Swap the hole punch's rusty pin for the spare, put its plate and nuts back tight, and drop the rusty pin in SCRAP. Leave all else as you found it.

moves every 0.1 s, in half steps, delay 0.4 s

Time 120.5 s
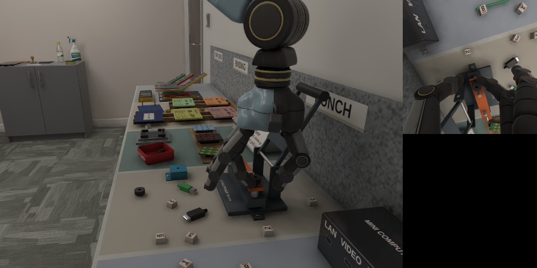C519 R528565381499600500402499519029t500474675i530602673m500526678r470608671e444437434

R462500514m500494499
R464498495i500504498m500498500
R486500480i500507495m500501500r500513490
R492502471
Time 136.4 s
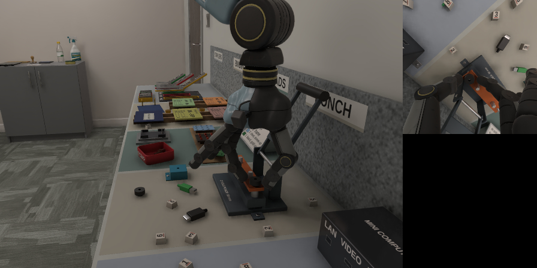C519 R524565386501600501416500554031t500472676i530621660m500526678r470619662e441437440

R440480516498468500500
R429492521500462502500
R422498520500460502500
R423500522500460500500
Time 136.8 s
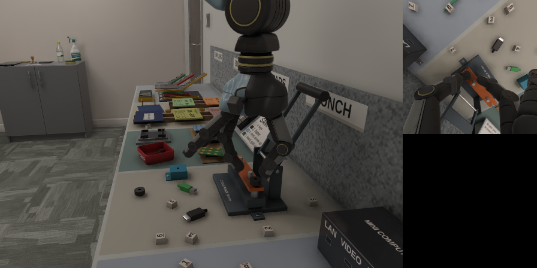C519 R521559387501600501413501550031t500472676i530624658m500526678r470625657e439432441

R421500522500462500500
R423500522498462502500
R422500520498460502500
R423500522500460502500
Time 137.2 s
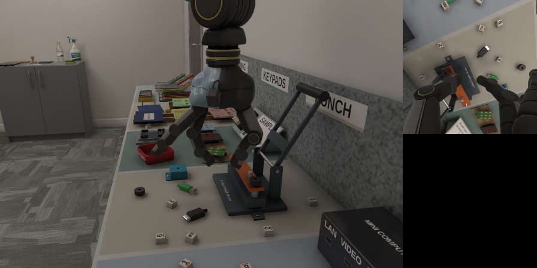C519 R507557391501600500403501525031t500472676i530624657m500526678r470625657e430421442

R422498520500462502500
R424500520500462502500
R427504521500460502500
R430510518500462500500
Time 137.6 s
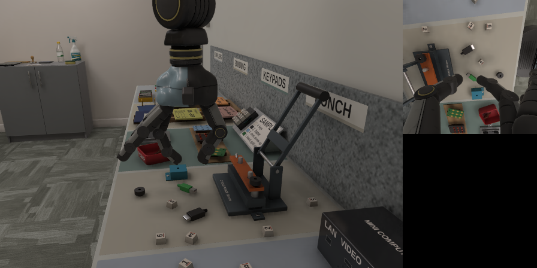C519 R490558395501600500400501496031t500472676i530624657m500526678r470625657e420411441

R440522516500464500500
R448534515498468502500
R461550510498482502500
R475560507
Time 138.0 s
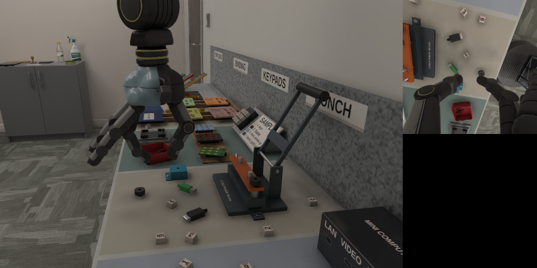C519 R475558399501600501405501468031t500472676i530624657m500526678r470625657e411401438

R486554503
R494540501
R498520500
hold
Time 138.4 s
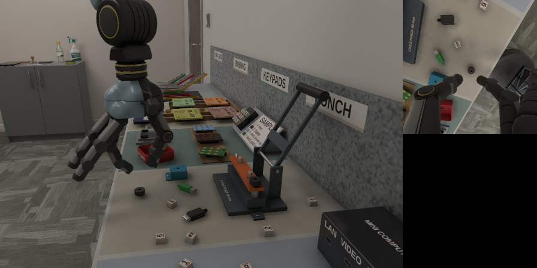C519 R465566402500600500413500452031t500472676i530624657m500526678r470625657e410399435

hold
hold
R500500500
R500502500
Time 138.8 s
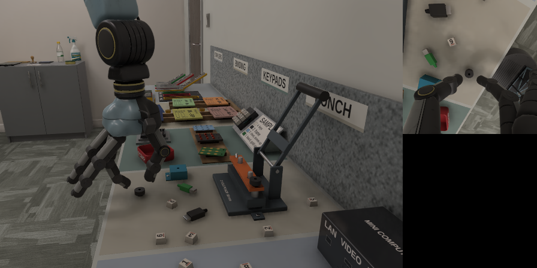C519 R464573402500600500412500452031t500472676i530624657m500526678r470625657e416404434

R502514500
R504528497
R504532497
R502524498
R500510500
hold
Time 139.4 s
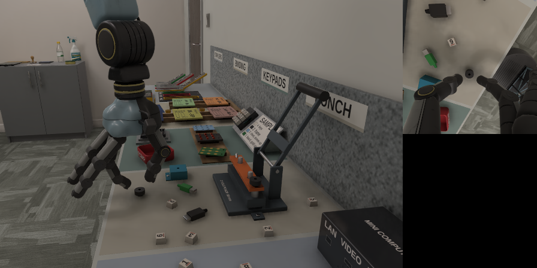C519 R464574402500600500412500452031t500472676i530624657m500526678r470625657e417404433

hold
Rt500502500m500498500
Rt500505500m500495500
Rm500495500
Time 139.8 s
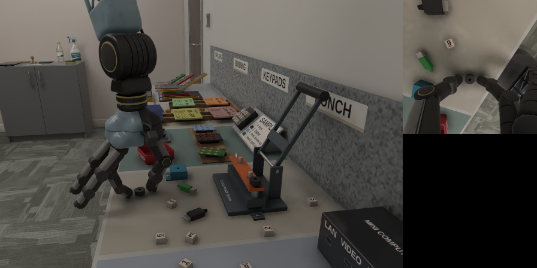C519 R464579402500600500412500452031t500472676i530624657m500526678r470625657e421407432

Rt500505500m500495500
Rt500505500m500495500
Rt500502500m500497499
Rt500506498i500496504m500489496r500495504
Rt500511495i500493506m500481492r500493506
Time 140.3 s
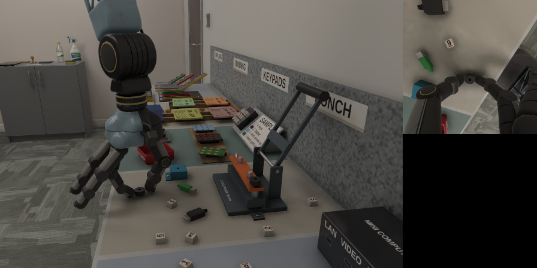C519 R464579402500600500412500452022t500476676i530624657m500521678r470625657e421407432

Rt500513495i500493506m500481492r500493506
Rt500514495i500492506m500480492r500492506
Ri500492506r500492506
Ri500492506m500479492r500492506
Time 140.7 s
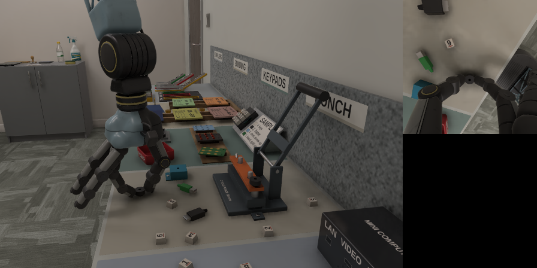C519 R464579402500600500412500452017t500478676i530623659m500518678r470622659e421407432

Ri500492505r500492505
R500498500i500492505r500492505
R500486500t500513495i500493504m500480492r500492505
R500472500t500512495i500493504m500481492r500492505
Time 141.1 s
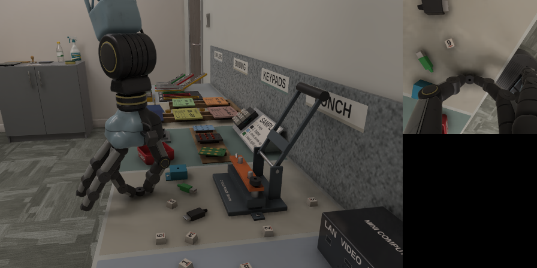C519 R464579402500600500412500452016t500479675i530613666m500518677r470613666e421407432

R502450502500498500500
R509432502t500511496i500495502m500482493e451462508
R526420509e448466515
R546420515i500497501e460478523
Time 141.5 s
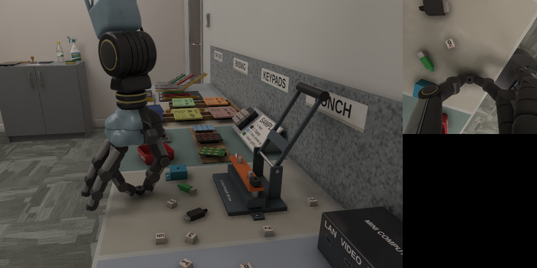C519 R464577402500600500412500452016t500479675i530604672m500518678r470604672e420407432

R570442524i500496502e486500531
R588466531m500483493
R599486533
R601496534i500499500
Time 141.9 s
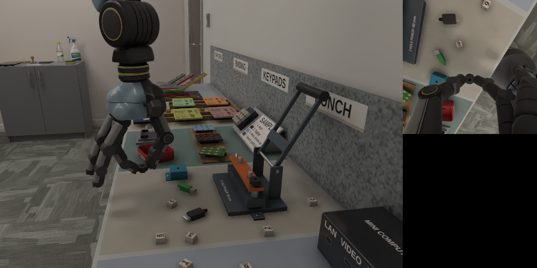C519 R468563403501600500413501451016t500479675i530598675m500518678r470599675e411400434

R599500535
R599502533
R594502532
R588502529
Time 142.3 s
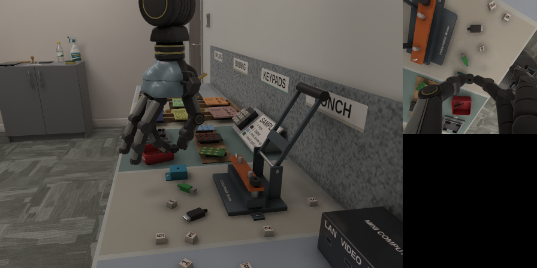C519 R486556409500600500413500451016t500479675i530595677m500518678r470599675e412403441

R575500526
R562500522
R546500515
R533500510
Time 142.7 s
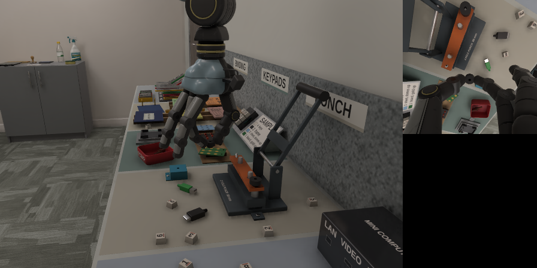C519 R506557416499600500413499451016t500479675i530594676m500518678r470599675e421413446

R517498505
hold
hold
hold
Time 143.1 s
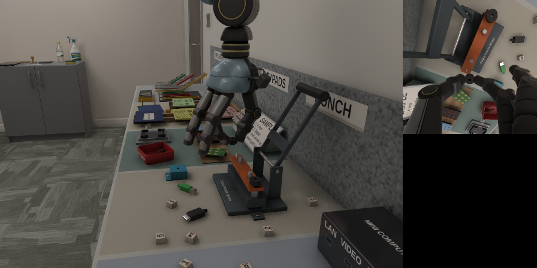C519 R518557421499600500413499451016t500479675i530594676m500518678r470599675e427421448

R502516498
R503528495
R501530496
R500520498
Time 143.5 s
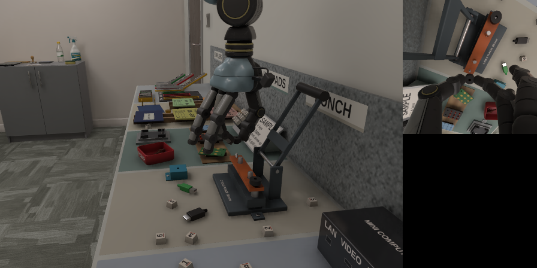C519 R519556421500600500413500451016t500479675i530594676m500518678r470599675e428422448

R498512498
R500510500
R500508500
R500508500
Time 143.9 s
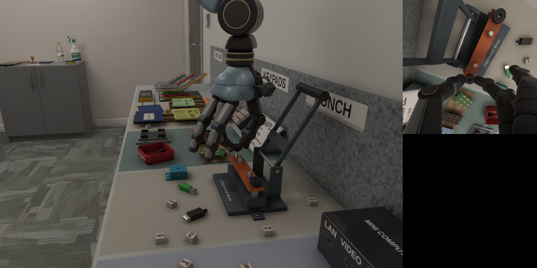C519 R520561420500600500413500451016t500479675i530594676m500518678r470599675e430424448

R500508498
R500508500
R500506500
hold
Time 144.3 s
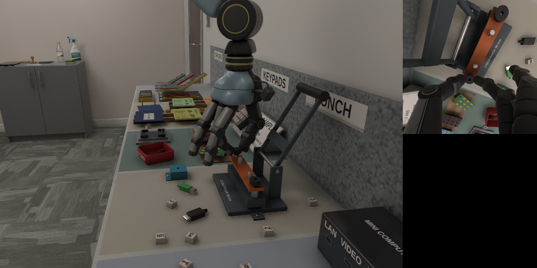C519 R520564420500600500413500451016t500479675i530594676m500518678r470599675e431426448

hold
hold
R500500500t500512496m500481493
hold
hold
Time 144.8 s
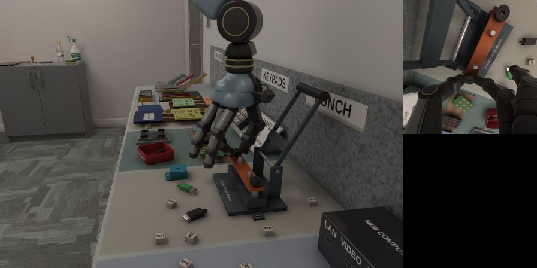C519 R520564420500600500413500451016t500479675i530594676m500518678r470599675e431426448

hold
R500500500
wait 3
Rt500508497m500486495
R500502500t500502499m500496499
R500504502t500499500m500501500
hold
Rt500499500
Rt500499500m500501500
Rt500496500m500503500
Rt500494500i500511494m500506500r500510494
Ri500520489r500515491
Rt500497500i500520488m500503500r500515490
Ri500515490r500513491
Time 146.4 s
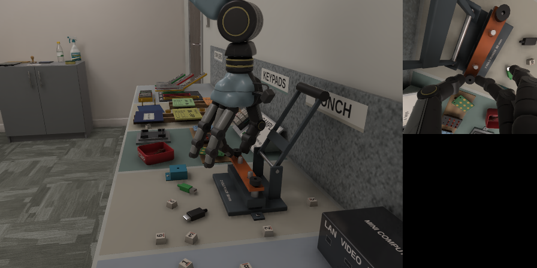C519 R520564420500600500413500451020t500477675i530594676m500521678r470599675e431426448

R500500498i500511492r500510492
R498502498i500508494r500509492
R491502496500502500500i500506495r500506495
R486502491
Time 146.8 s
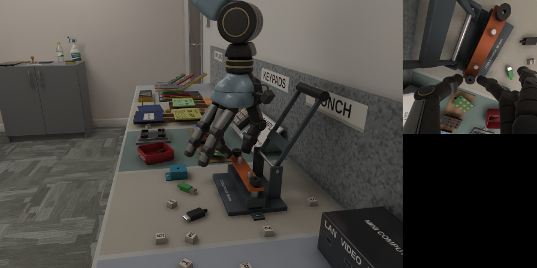C519 R520565421500600500413500451030t500472675i530611667m500526678r470612667e431426448

R492500481502502500500
R504500479t500501500i500501499
R525500493
R536500515t500504500
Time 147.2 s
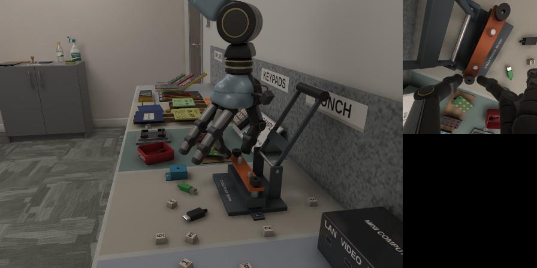C519 R519565420500600500412500452031t500472675i530622659m500526678r470623658e431426448

R521500524t500502500
R497500523
R487500525500500500500m500496500
R492502532m500495499
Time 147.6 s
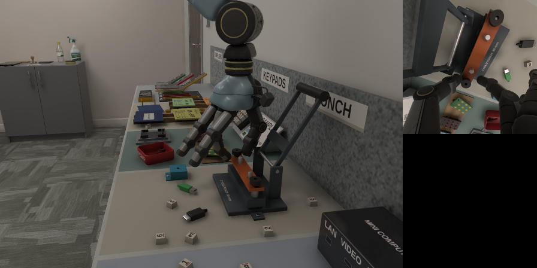C519 R520565417500600501412501453032t500471676i530624657m500526678r470625657e432426446

R502502530
R498500521m500494499
R466500495m500493498
R441500471m500492498
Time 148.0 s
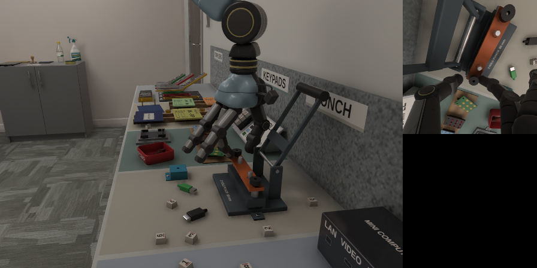C519 R522565422500600501412500453033t500473676i530624657m500529679r470624657e432428448

R461498469m500498500
R501500484m500502501
R523502485
R522500477
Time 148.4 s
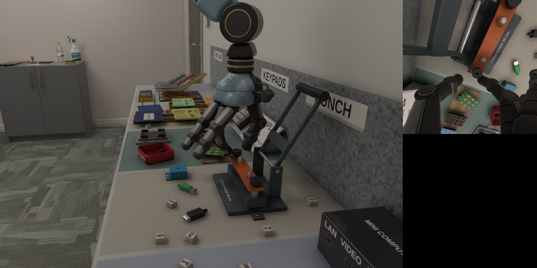C519 R519565426500600500412500453030t500473676i530624657m500526678r470624657e430427450

R514500471
R513502473t500503499
R525500493t500504499
R536500515t500505499
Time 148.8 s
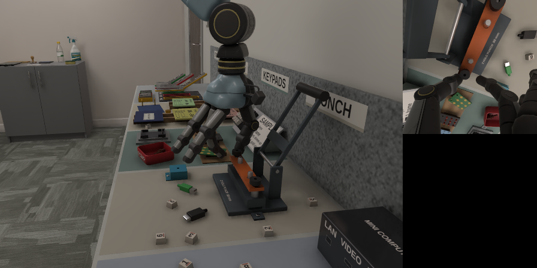C519 R516565422500600501412500452030t500471676i530624657m500524678r470624657e430425449

R522500526t500502500
R497500523
R487500527t500499500
R494502532m500496499
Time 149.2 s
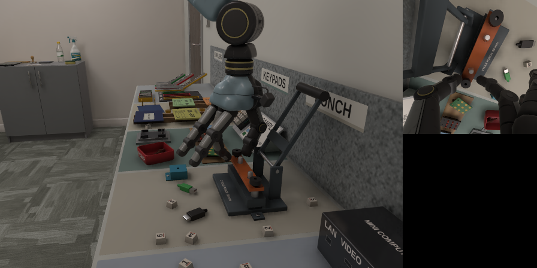C519 R520565417500600501412500453031t500471676i530624657m500525678r470624657e432427446

R502502530
R498500521m500494498
R466500495m500493498
R441500471m500493498
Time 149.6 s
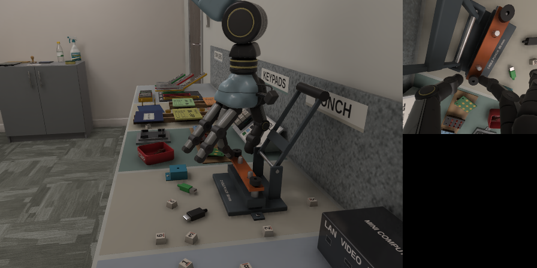C519 R521565422500600500412500453032t500473676i530624657m500529679r470624657e432428449

R461498471m500499500
R501498484m500502501
R523502485
R522500477t500502500
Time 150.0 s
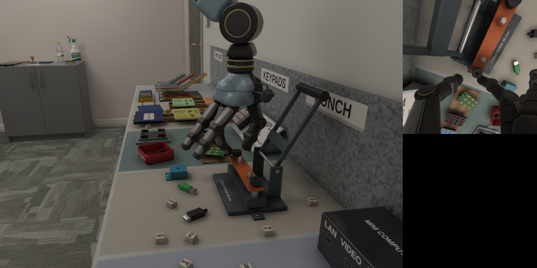C519 R519565425500600500412500453029t500472676i530624657m500525678r470624657e430427451

R515500472t500503499
R513502475t500504499
R527500492e516514489
R537500513t500505499
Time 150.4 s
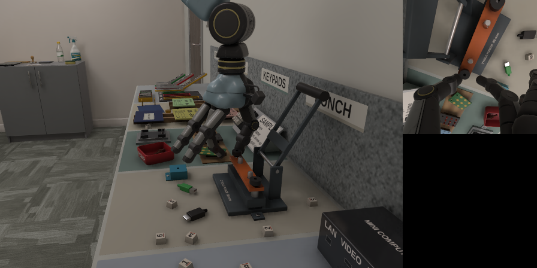C519 R516565421500600501412500452031t500471676i530624657m500525678r470624657e430425449

R521500524t500502500
R495500524t500499500
R487500527t500499500
R494502530m500497499
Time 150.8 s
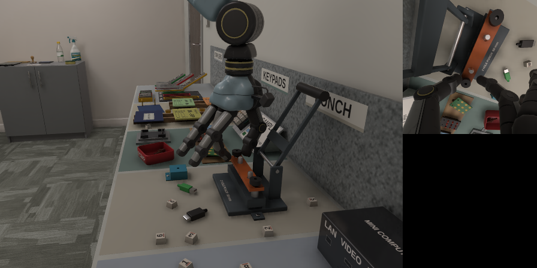C519 R520565417500600501412500453030t500471676i530624657m500525678r470624657e432427446

R502502530m500495499
R500500520
R466500495m500494498
R441500471m500493498
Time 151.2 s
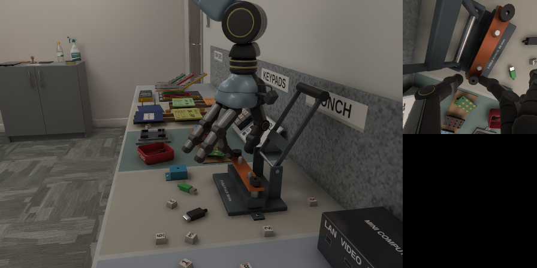C519 R521565422500600500412500453033t500473676i530624657m500529679r470624657e432428448

R459498470m500498499
R501498484m500501501
R523502485m500502501
R522500479t500502500
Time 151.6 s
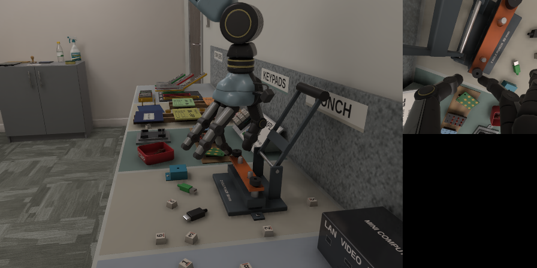C519 R519565425500600500412500453030t500472676i530624657m500526678r470624657e430427450

R513500485t500502500
Rt500503499
R501500496t500504499
Rt500504499
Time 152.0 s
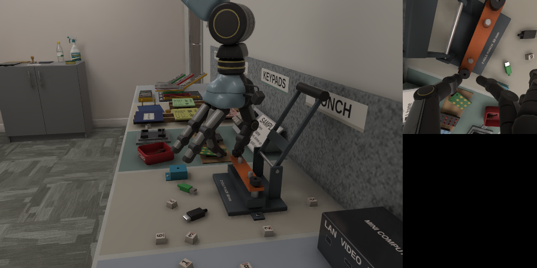C519 R516565422500600501412500452031t500471676i530624657m500525678r470624657e430425448

R501500494t500505499
R501500484
R508500478
R527500490t500506498
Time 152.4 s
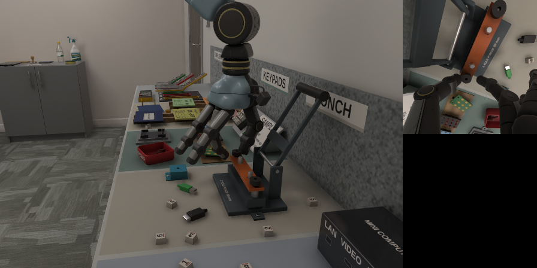C519 R518565420500600501412500452032t500470676i530624657m500525678r470624657e431426448

R537500513t500507498
R521500524t500503499
R495500524t500499501
R487500527t500497501
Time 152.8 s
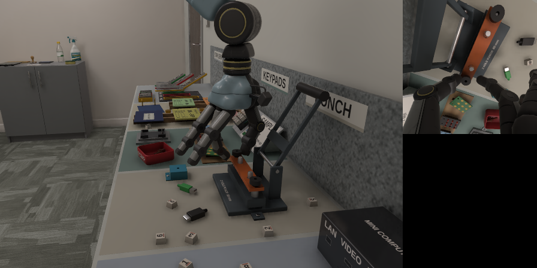C519 R518565418500600501412500453032t500470677i530624657m500525678r470624657e431426446

R494502532
R502502530m500495499
R498500521
R466500495m500494498
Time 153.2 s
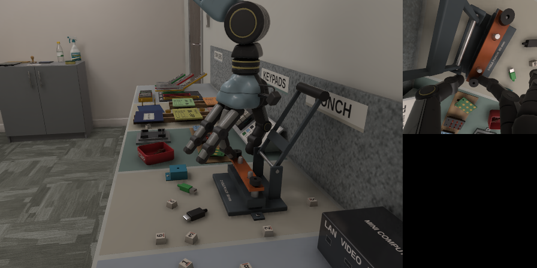C519 R522565420500600500412500453030t500475675i530624657m500528679r470624657e433429448

R441500471m500494498
R461498469m500499500
R501500484m500501501
R523502485m500502501
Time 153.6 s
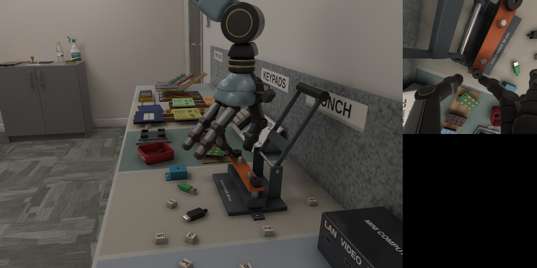C519 R521565426500600500412500453032t500473676i530624657m500528679r470624657e431428451

R522500477t500502499
R515500472
R513502475t500504499
R527500492
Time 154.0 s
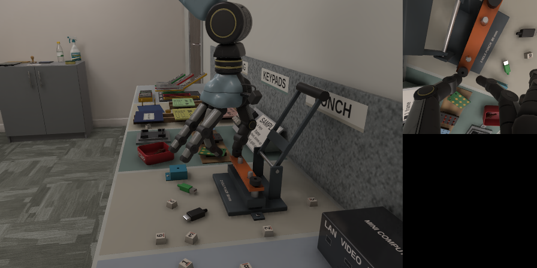C519 R515565422500600501412501452030t500471676i530624657m500524678r470624657e429424449

R537500513t500506499
R521502524t500503500
R497502523t500500501
R487500527t500499500
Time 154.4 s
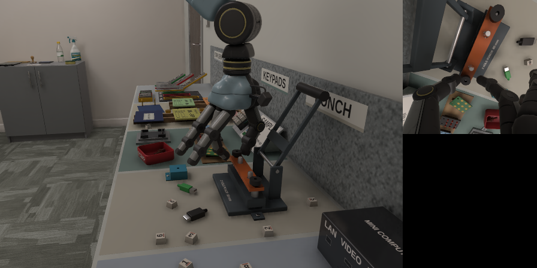C519 R518565418500600501412500452033t500469676i530624657m500525678r470624657e431426447

R494500532e491494508
R502502530m500496499
R500500520m500494499
R466500495
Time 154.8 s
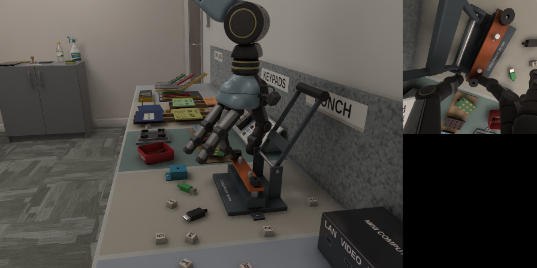C519 R522565420500600500412500453031t500474676i530624657m500528679r470624657e433429448

R439500472m500493498
R461498469m500498499
R502500481m500501500
R525502485
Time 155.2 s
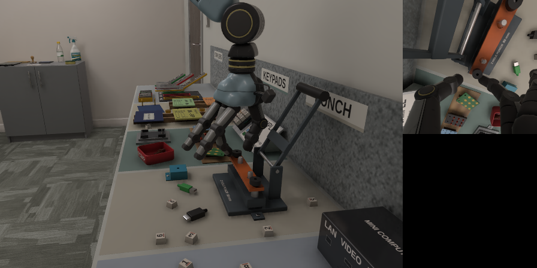C519 R521565426500600500412500453033t500473676i530624657m500529679r470624657e431428450

R522500477
R514500471
R513500473
R527500492t500504499m500501500
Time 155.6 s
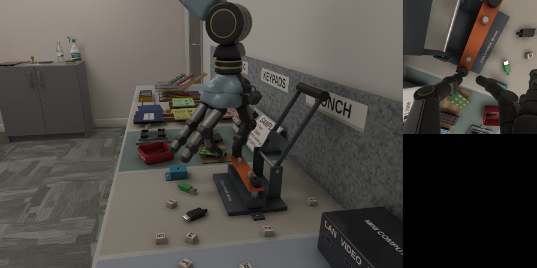C519 R515565422500600501412500452029t500471676i530624657m500524677r470624657e429424449

R537500513t500505499
R521502524t500503500
R497500523t500501500
R487500527t500499500m500498500
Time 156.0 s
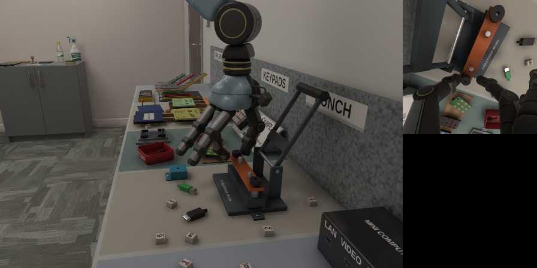C519 R518565418500600501412500452032t500469676i530624657m500525678r470624657e432426446

R494500532
R502502530m500495499
R498500521m500494499
R466502495m500493499
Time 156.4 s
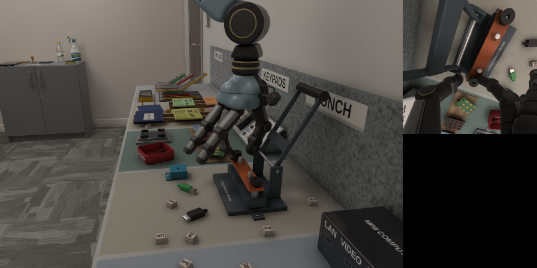C519 R522565420500600500412500453031t500473676i530624657m500528678r470624657e433429448

R441500471m500493499
R461498469m500498499
R501498484m500501500
R523502485t500502500m500502500
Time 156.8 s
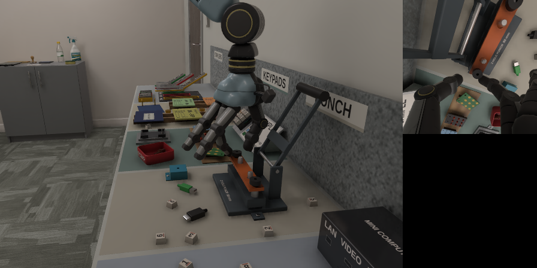C519 R521565426500600500412500453033t500472676i530624657m500529679r470624657e431429451

R523500481
R513500483
Rt500503499
Rt500504499
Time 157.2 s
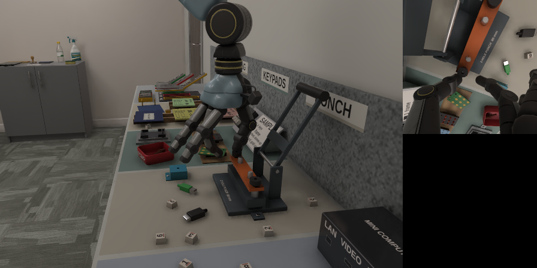C519 R515565422500600501412500452029t500471676i530624657m500524678r470624657e429424449

hold
R501500494t500505499
R503500485
R508500478t500506499
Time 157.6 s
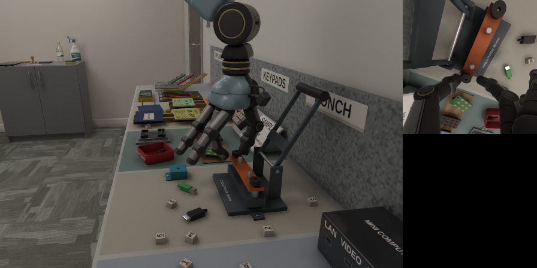C519 R518565420500600501412500452032t500470676i530624657m500525678r470624657e431426448

R525500493
R535500513t500507498
R522500526t500503499
R497502523t500498500
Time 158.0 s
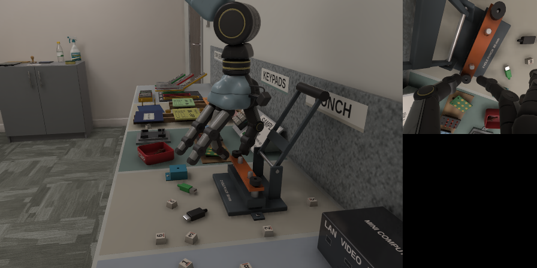C519 R518565419500600501412500452032t500470676i530624657m500525678r470624657e431426447

R487500525m500498500
R494502530
R503502532m500496500
R499500523m500495499
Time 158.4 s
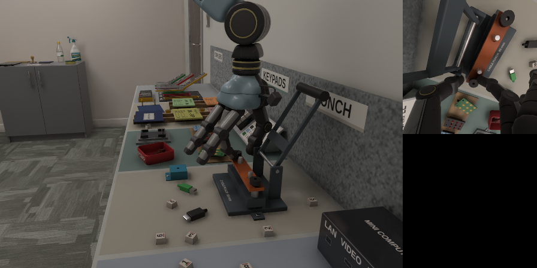C519 R523565420499600500412500453029t500475675i530624657m500528678r470624657e433429448

R467500497m500493498
R441500471m500493498e476458484
R461498471m500498500
R501498484m500501500
